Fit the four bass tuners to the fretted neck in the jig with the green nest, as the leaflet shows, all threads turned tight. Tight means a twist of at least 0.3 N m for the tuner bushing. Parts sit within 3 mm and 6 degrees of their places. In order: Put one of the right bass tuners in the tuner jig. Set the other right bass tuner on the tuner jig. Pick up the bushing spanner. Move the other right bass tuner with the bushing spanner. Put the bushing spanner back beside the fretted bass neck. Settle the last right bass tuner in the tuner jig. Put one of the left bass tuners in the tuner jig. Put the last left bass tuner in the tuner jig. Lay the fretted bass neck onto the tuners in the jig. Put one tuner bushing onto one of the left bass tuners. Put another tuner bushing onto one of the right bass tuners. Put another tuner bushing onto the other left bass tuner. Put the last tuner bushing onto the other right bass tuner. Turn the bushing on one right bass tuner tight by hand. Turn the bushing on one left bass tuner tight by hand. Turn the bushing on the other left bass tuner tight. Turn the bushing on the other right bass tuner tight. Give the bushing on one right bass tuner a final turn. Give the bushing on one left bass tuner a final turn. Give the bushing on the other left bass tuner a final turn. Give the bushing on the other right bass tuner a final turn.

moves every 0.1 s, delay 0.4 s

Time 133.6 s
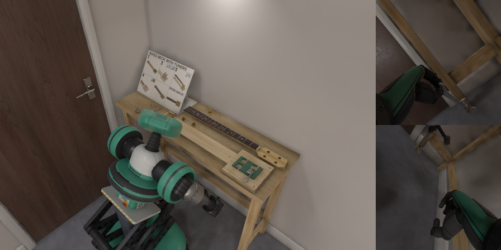C541 R518917525519597516451495587018t517524606i517570608m507543574r490541566l479539559e535812438 L418914580460576552546565440000t515460623i523446625m507445626r490457555l478458551e405823528

L498499502
L497499502
L498499502
L498499502
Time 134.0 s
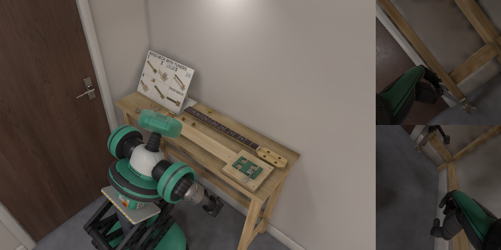C541 R518917525519597516451495587018t517524606i517570608m507543574r490541566l479539559e535812438 L417914582460576552546565440000t515460623i523446625m507445626r490457555l478458551e405823529

L498499502
L498499502
Lt509458473m497527480
hold
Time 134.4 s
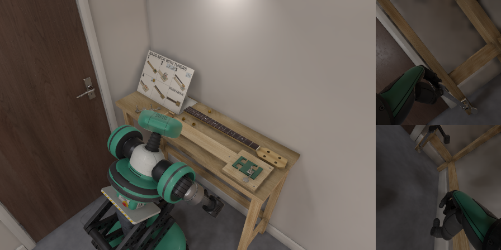C541 R518917525519597516451495587018t517524606i517570608m507543574r490541566l479539559e535812438 L416914583460576552546565440000t515460623i523446625m507445626r490457555l478458551e404823529

hold
L500500500
L499501500
L499502500
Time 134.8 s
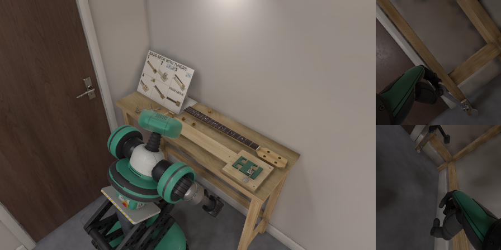C541 R518917525519597516451495587018t517524606i517570608m507543574r490541566l479539559e535812438 L415914583460576552546565440000t515460623i523446625m507445626r490457555l478458551e404823529

L500502500
L500502501
L500502501
L499502501
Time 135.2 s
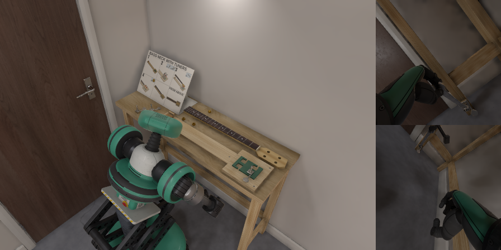C541 R518917525519597516451495587018t517524606i517570608m507543574r490541566l479539559e535812438 L415915583460576552546565440000t515460623i523446625m507445626r490457555l478458551e405823529

L499502500
hold
hold
hold
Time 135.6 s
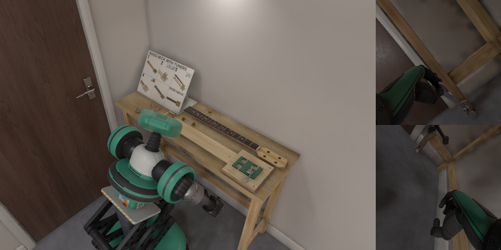C541 R518917525519597516451495587018t517524606i517570608m507543574r490541566l479539559e535812438 L415916583460576552546565440000t515460623i523446625m507445626r490457555l478458551e407823528

L502498499
L503497497
L504496496
L504495495501500501500
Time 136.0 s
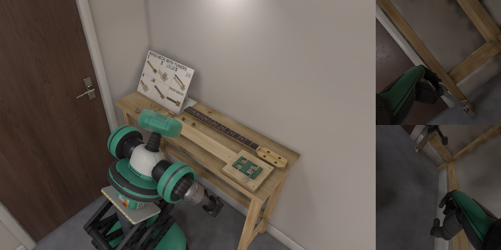C541 R518917525519597516451495587018t517524606i517570608m507543574r490541566l479539559e535812438 L415917583460576552546565440000t515460623i523446625m507445626r490457555l478458551e408824528

L505491495502499502500
L506487495502499502500
L505484496503499502500
L505484497503499503500
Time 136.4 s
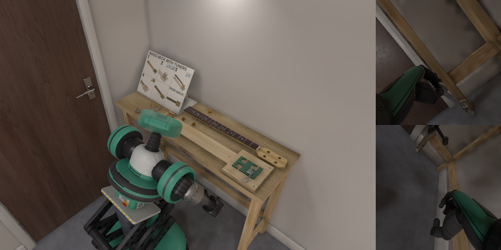C541 R518917525519597516451495587018t517524606i517570608m507543574r490541566l479539559e535812438 L416916582460576552546565440000t515460623i523446625m507445626r490457555l478458551e407824528

L505483497504498503500
L506483497504498503500
L505483497504498503500
L505483497504499503500e499497506
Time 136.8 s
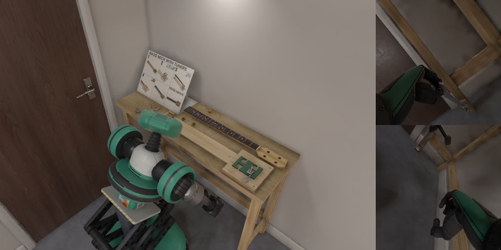C541 R518917525519597516451495587018t517524606i517570608m507543574r490541566l479539559e535812438 L418911581458573553545568443000t515460623i523446625m507445626r490457555l478458551e404823529

L505483497504499503500
L506483497503498503500
L506483497503498503500
L505484498504498503500e497501497
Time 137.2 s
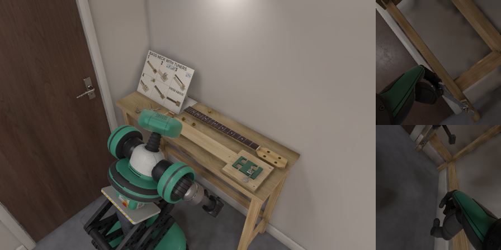C541 R518917525519597516451495587018t517524606i517570608m507543574r490541566l479539559e535812438 L420903579453568556544573447000t515460623i523446625m507445626r490457555l478458551e403822530

L502489500e497501496
L498494502e498501497
L497498504501500501500e499500498
L496501504e501501497
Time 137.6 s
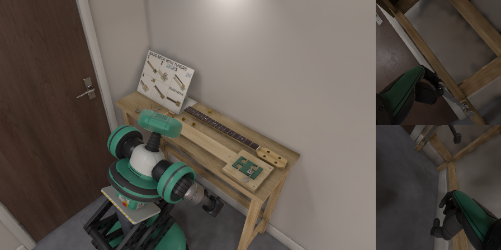C541 R518917525519597516451495587018t517524606i517570608m507543574r490541566l479539559e535812438 L422897578449564557542577451000t515460623i523446625m507445626r490457555l478458551e402822531

L497504503e502503495
L498505502501500500500e503502495
L498506501e505503495
L499505501
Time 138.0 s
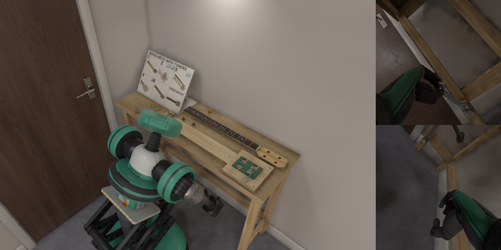C541 R518917525519597516451495587018t517524606i517570608m507543574r490541566l479539559e535812438 L422896579448563558542578453000t515460623i523446625m507445626r490457555l478458551e402822530

L498505501
L499506501
L499506501
L499506502
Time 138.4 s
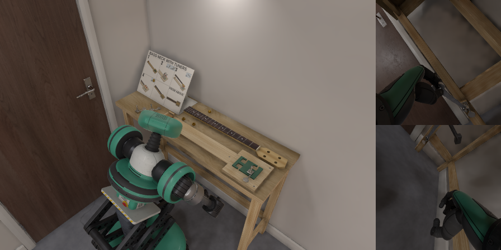C541 R518917525519597516451495587018t517524606i517570608m507543574r490541566l479539559e535813438 L421898580448563558542578453000t515460623i523446625m507445626r490457555l478458551e403823528

L498506502
L499505501
hold
L500500500
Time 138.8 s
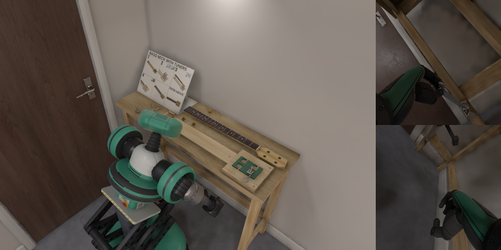C541 R518917525519597516451495587018t517524606i517570608m507543574r490541566l479539559e535813438 L420901581448563558542578453000t515460623i523446625m507445626r490457555l478458551e406824527

Lm497528480
hold
hold
L501497498
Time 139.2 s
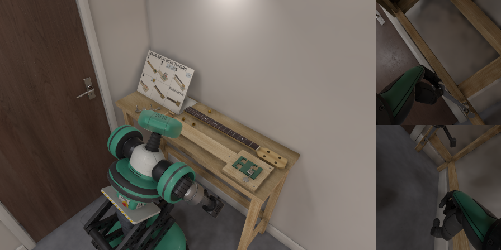C541 R518917525519597516451495587018t517524606i517570608m507543574r490541566l479539559e535813438 L420903581448563558542578453000t515460623i523446625m507445626r490457555l478458551e408824527

L502494496
L503492494500501500500
L503491493
L503488491501502501500
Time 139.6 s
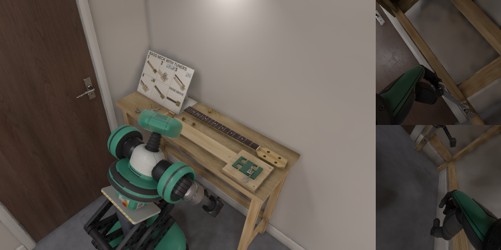C541 R518917525519597516451495587018t517524606i517570608m507543574r490541566l479539559e535813438 L420902581448563558542578453000t515460623i523446625m506445626r490457555l478458551e408824527

L503484489501502501500
L502480487501503501500e477498494
R500499500 L502477486501503501500e475500483
L501476485502503501500e475501475
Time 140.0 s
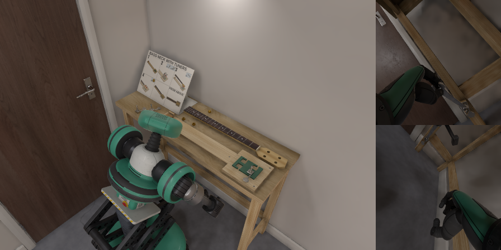C541 R518917525519597516451495587018t517524606i517570608m507543574r490541566l479539559e535813438 L421899578449563559541578452000t515460623i523446625m506445626r490457555l478458551e403824527

L501475486e478501475
L501476486502502501500e480500476
L501476486502503501500e482498478
L500476486502503501500e483497480
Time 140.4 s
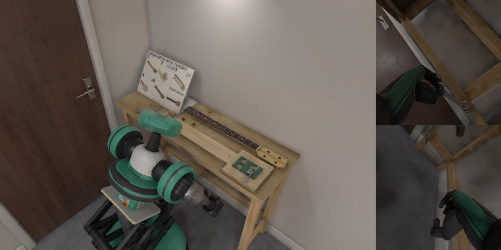C541 R518917525519597516451495587018t517524606i517570608m507543574r490541566l479539559e535812438 L422890573451563561539578451000t515460623i523446625m506445626r490457555l478458551e394823522

L500476485502503501500e485496482
L501477485502503501500e486496483
L501478487e488496484
L500485492501501501500e493498490
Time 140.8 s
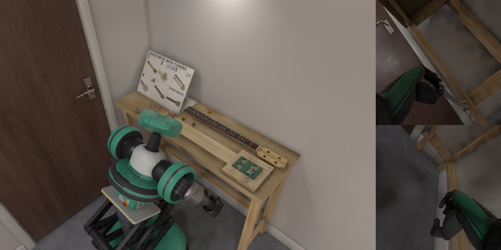C541 R518917525519597516451495587018t517524606i517570608m507543574r490541566l479539559e535812438 L423881568453562563537579450000t515460623i523446625m506445626r490457555l478458551e386823513

hold
hold
hold
hold
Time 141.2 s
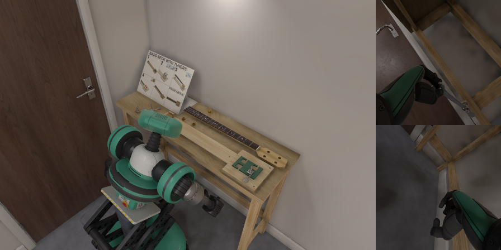C541 R518917525519597516451495587018t517524606i517570608m507543574r490541566l479539559e535812438 L423873563455561565535579450000t515460623i523446625m506445626r490457555l478458551e381821507

hold
B498500500
B489500500
L500499499 B474500499
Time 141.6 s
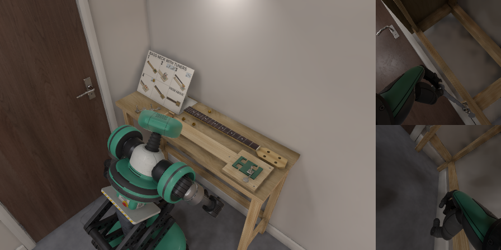C541 R518917525519597516451495587018t517524606i517570608m507543574r490541566l479539559e535812438 L423872563454560565534580450000t515460623i523446625m506445626r490457555l478458551e381821507

B458500499
B447500499
B440500499
B438500498
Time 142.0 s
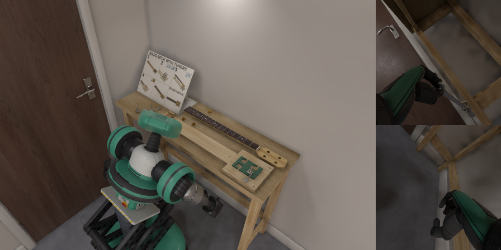C541 R515918522518597516451495587018t517524606i517570608m507543574r490541566l479539559e532812435 L420873560454561565534580450000t515460623i523446625m506445626r490457555l478458551e378821504

B441500498
B450500499
B462500499
B477500499
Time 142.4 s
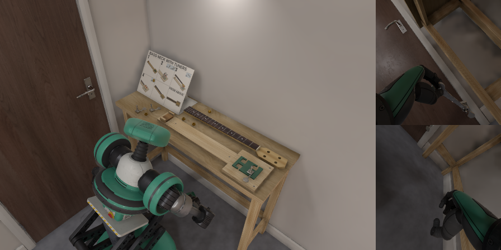C541 R500917504519597516451495587018t517524606i517570608m507543574r490541566l479539559e517812418 L405873542455560565534580450000t515460623i523446625m506445626r490457555l478458551e362821487

Lm497528478
hold
hold
hold
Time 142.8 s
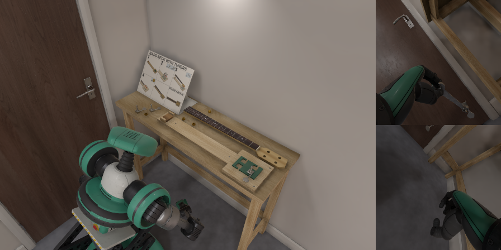C541 R489917492519597516452495587018t517524606i517570608m507543574r490541566l479539559e506813405 L394872530455560566534580450000t515460623i523446625m506445626r490457555l478458551e352821475

L500499499501500500500
L500499500
hold
hold
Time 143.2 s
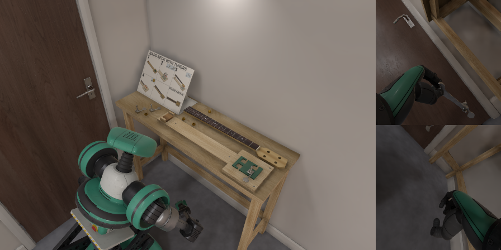C541 R489917492519597516452495587018t517524606i517570608m507543574r490541566l479539559e505812405 L394872530455560566534580450000t515460623i523446625m506445626r490457555l478458551e352821475

hold
hold
hold
hold
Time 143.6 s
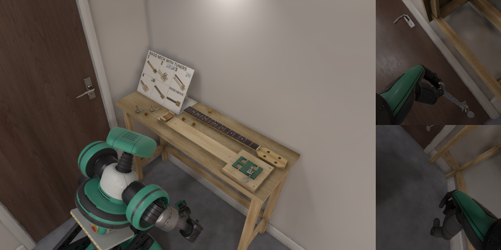C541 R489917492519597516452495587018t517524606i517570608m507543574r490541566l479539559e505812405 L394872530455560566534580450000t515460623i523446625m506445626r490457555l478458551e352821475

hold
R501498497500501500500
R506490482500505502500
R513480465499510503500
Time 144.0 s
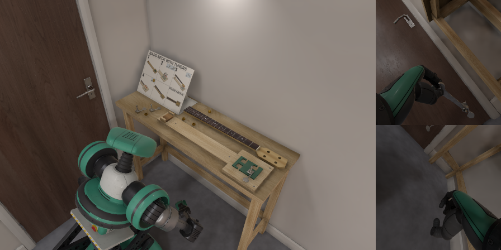C541 R489917492519597516452495587018t517524606i517570608m507543574r490541566l479539559e505812405 L394872530455560566534580450000t515460623i523446625m506445626r490457555l478458551e352821475

R518474455499513503500
R518472454499513503500
R518473454499513504500
R518473454499513504500
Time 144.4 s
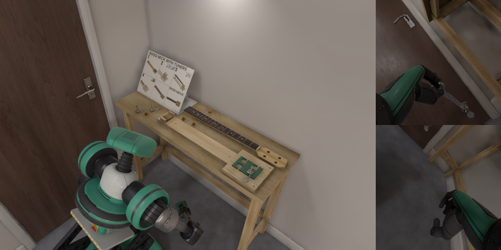C541 R491914485517597514458494590018t517524606i517570608m507543574r490541566l479539559e507812395 L394873531455560566534580450000t515460623i523446625m506445626r490457555l478458551e352821475

R517473454499513504500
R517473454499513504500
R517473454499513504500
R517474454498513504500
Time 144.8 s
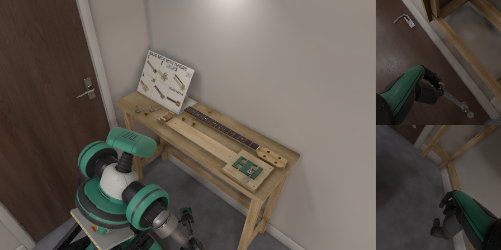C541 R498903467515598510475494597018t517524606i517570608m507543574r490541566l479539559e507806372 L394872530455560566534580450000t515460623i523446625m506445626r490457555l478458551e352821475

R517474453498513504500
R517474454499513504500
R514476459499512503500e502459476
R512479465499510503500
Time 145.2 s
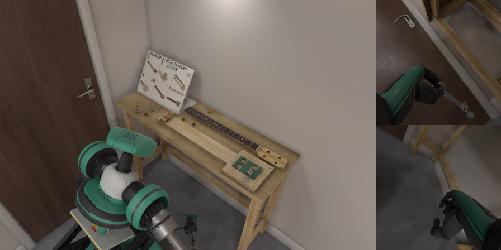C541 R505892449510599506494495600018t517524606i517570608m507543574r490541566l479539559e507794355 L394872530455560566534580450000t515460623i523446625m506445626r490457555l478458551e352821475

R510482470499509503500
R509484472499508503500
R508485474499507503500
R508485476499507502500
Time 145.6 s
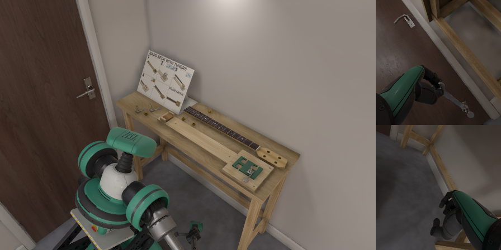C541 R511883432507600503511496599018t517524606i517570608m507543574r490541566l479539559e507778344 L394872530455560566534580450000t515460623i523446625m506445626r490457555l478458551e352821475

R509485474499508502500e485479484
R512482468499509503500e479477482 Le501500499
R514480466499510503500e477474483
R510486476499507502500e483482488
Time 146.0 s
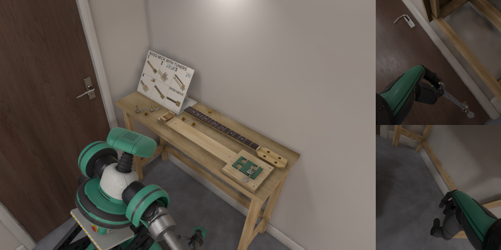C541 R515876421503600502521498598018t517524606i517570608m507543574r490541566l479539559e506767340 L394872530455560566534580450000t515460623i523446625m506445626r490457555l478458551e351821475

Re493494496
hold
hold
hold
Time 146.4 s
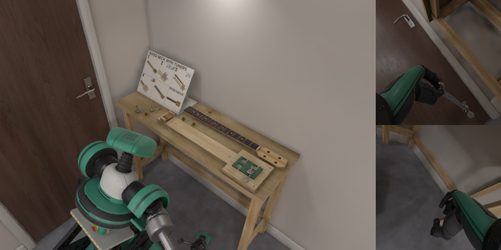C541 R520869409500600500533500594018t517524606i517570608m507543574r490541566l479539559e498758333 L394872530455560566534580450000t515460623i523446625m506445626r490457555l478458551e352821475

hold
R500500499
hold
R500500499
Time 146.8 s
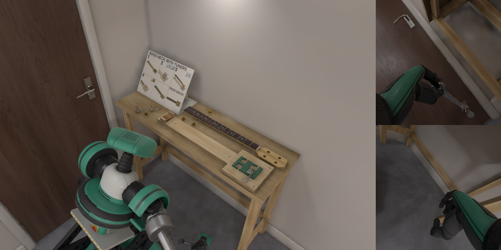C541 R520869409500600500533500594018t517524606i517570608m507543574r490541566l479539559e497758333 L394872530455560566534580450000t515460623i523446625m506445626r490457555l478458551e351821475

hold
hold
hold
R500499500
R500496500e500497499 L501496500e501496498
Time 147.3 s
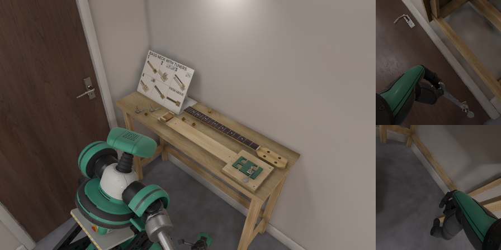C541 R520869409500600500533500594018t517524606i517570608m507543574r490541566l479539559e497758333 L394872530455560566534580450000t515460623i523446625m506445626r490457555l478458551e351821475

R500493500e499494499 L501492501501500500500e501493495
R501488500501500499500e499491498 L501487501e502488492
R500486500e499489498 L500486500e502485491
R501482501e500485497 L500482500e502480492
R500479500e500482498 L500479499501500500500e503477491
R500476500e500479497 L500475500e503475491
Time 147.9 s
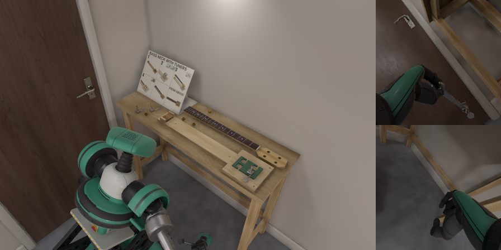C541 R520868409500600500533500594018t517524606i517570608m507543574r490541566l479539559e497756333 L394870531455560566534580451000t515460623i523446625m506445626r490457555l478458551e352819473

R500473500e500476497 L500473500e501474492
R500472499e500475497 L500472500500500500500t507458473m497528479e500474493
R500474499e500476498 L500474500e501474493
R500477500e501478499 L500477500e503474494
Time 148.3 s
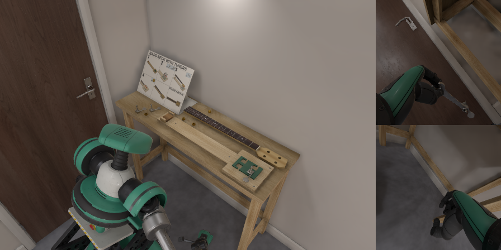C541 R520860410501600501533499594018t517524606i517570608m507543574r490541566l479539559e497749331 L395863531455560567534580451000t515460623i523446625m506445626r490457555l478458551e353810470

R501477500e501478499 L500477499e503474494
R500477500e501478499 L500476499e503474495
R500477500e501477499 L500476500e503474495
R500477500e501477499 L500477500e503475495
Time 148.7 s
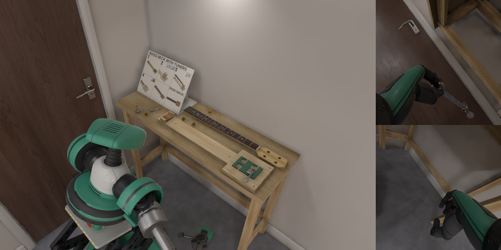C541 R520849409501600501533499594018t517524606i517570608m507543574r490541566l479539559e497739330 L395852531455560567535580451000t515461623i523446625m506445626r490457555l478458551e354800467

R500478499e500478499 L500478500e503476495
R500479499e500479500 L500480499e503476496
R500478499e500478500 L500478499e503476496
R500478499e501477500 L500477500e503476496
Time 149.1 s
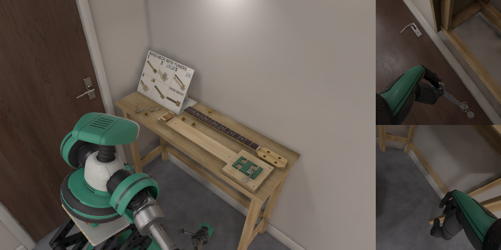C541 R520840410501600501533499594018t517524606i517570608m507543574r490541566l479539559e497730330 L395842531455560567535580451000t515461623i523446625m506445626r490457555l478458551e355790465

R500478499e500478500 L500478500e503476496
R500479500e500479500 L500479500e503476497
R500479500e499479500 L500479500e503476497
R500477499500500499500e499477499 L500477500e501476497
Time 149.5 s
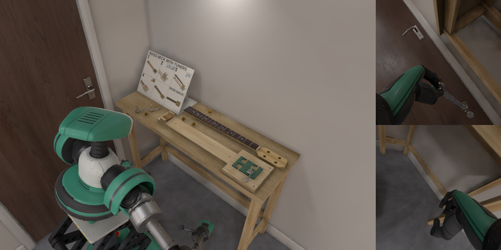C541 R520831409501600501533499594018t517524606i517570608m507543574r490541566l479539559e497721330 L395834531455560567535580451000t515461623i523446625m506445626r490457555l478458551e356780463

R500478499e499479499 L500478499e502477497
R500480499e499480499 L500479499e502477497
R500480500e498481500 L500479499e502477497
R500479499e498480499 L500478500e502477497
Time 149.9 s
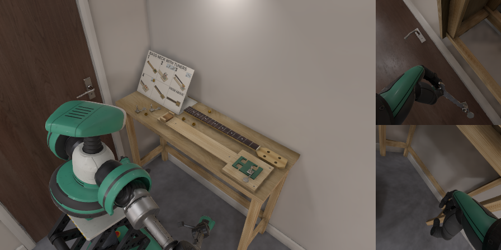C541 R520821409501600501533499594018t517524606i517570608m507543574r490541566l479539559e497713330 L395824531455560567535580451000t515461623i523446625m506445626r490457555l478458551e357770462

R500478499e498480499 L500479500e502477497
R500478500e498480499 L500479500e502477498
R500477500e498479499 L500477499e501477498
R500478499e498480499 L500477499e501477497
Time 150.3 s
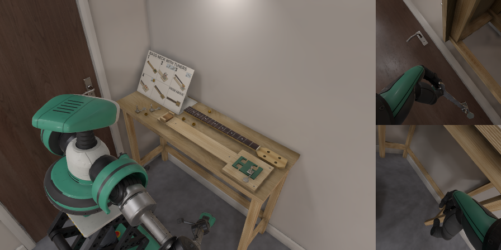C541 R520814409501600501533499594018t517524606i517570608m507543574r490541566l479539559e496705329 L395817531455560566535580451000t515461623i523446625m506445626r490457555l478458551e358761461

R500479499e498480499 L499479499e502477497
R500479500500501501500e498480499 L499479500e502477498
R500479500e498481499 L500478500e502477498
R500478499e498480499 L500478500e501477498
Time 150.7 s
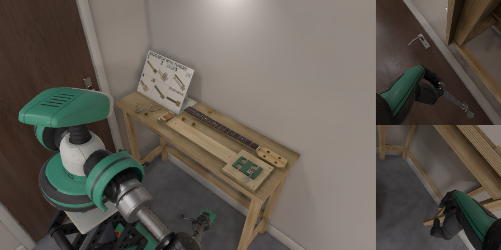C541 R520804409501600501533499594018t517524606i517570608m507543574r490541566l479539559e496696329 L395807531456560566535580451000t515461623i523446625m506445626r490457555l478458551e358752460

R500480499e498481499 L500479499500500501500e502477498
R499478499e498479499 L500478499e501477498
R499478500e498480499 L500478499e501477498
R500479500499500500500e498480499 L500479500e501477498
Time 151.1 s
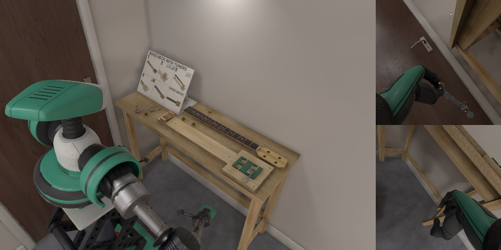C541 R520797409500600501534499594018t517524606i517570608m507543574r490541566l479539559e495689328 L394800531455560566535580451000t515461623i523446625m506445626r490457555l478458551e359743459

R500481500e498482500 L500480500e502477498
R500480500e498481500 L500479500e502477498
R500479499e498479499 L500478499e501477498
R500479499e499479500 L500478499e501477499
